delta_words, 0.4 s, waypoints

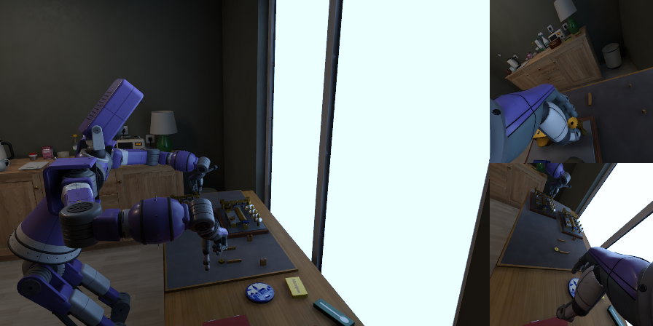R -98 543 844, 0 100 0, 30 0 95, 47, tips 15 4 124, 15 89 126, 7 43 74, -10 40 66. L -282 650 1716, 2 100 4, 66 2 -75, 20, tips 15 -29 124, 24 -64 125, 7 -64 125, -10 -40 66. Base. Camera 748, 0 27 96, 100 0 0

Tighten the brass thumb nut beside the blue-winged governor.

R right 0 close 1t500501500i500500500m500500500r500500500 L right 0 tipaway 1 cw 45 tipleft 2 close 16t500491498i500502499m499506498r500500495 B500500500
